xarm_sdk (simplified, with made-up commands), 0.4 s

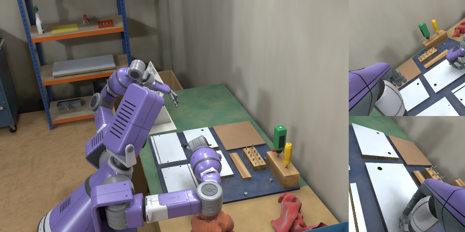R 506 144 887, -5 -2 -100, 80 60 -5, 2, tips 15 35 124, 16 59 125, 7 45 62, -10 43 56. L 352 369 1134, 0 0 -100, -100 0 0, 96, tips 15 12 123, 21 -106 124, 4 -106 125, -13 -107 122. Base. Camera 121 -1252 1999, 15 86 -49, 98 -20 -6
right.set_servo_cartesian([505.8, 143.7, 887.5, -176.9, -0.8, 127.1])
right.set_gripper_position(20)
right.move_thumb(15.1, 34.9, 123.9)
right.move_index(15.8, 59.2, 125.4)
right.move_middle(6.5, 45.0, 62.5)
right.move_ring(-10.1, 42.9, 55.8)
left.set_servo_cartesian([352.4, 368.8, 1134.2, -180.0, 0.0, -90.0])
left.set_gripper_position(850)
left.move_thumb(15.0, 12.0, 123.1)
left.move_index(21.1, -105.7, 124.2)
left.move_middle(4.0, -106.2, 125.3)
left.move_ring(-12.6, -106.9, 121.5)
base.move(0.0, 0.0, 0.0)

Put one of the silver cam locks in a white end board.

right.set_servo_cartesian([506.4, 144.8, 884.2, -176.8, -0.9, 127.1])
right.set_gripper_position(3)
right.move_thumb(15.5, 42.7, 121.7)
right.move_index(17.0, 52.2, 122.9)
right.move_middle(6.5, 45.1, 62.5)
right.move_ring(-10.1, 42.6, 56.1)
left.set_servo_cartesian([352.4, 368.9, 1134.2, -180.0, 0.0, -90.0])
